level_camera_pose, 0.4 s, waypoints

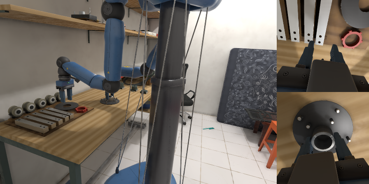R -218 442 1305, 0 100 0, 50 0 87, 53. L -427 354 956, 0 100 0, 40 0 92, 42. Base. Camera 483, 1 29 96, 100 -5 0
R445611576500600500550500587053 L393588489500600500540500592042 B500500500

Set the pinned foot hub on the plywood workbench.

R445611576500600500550500587076
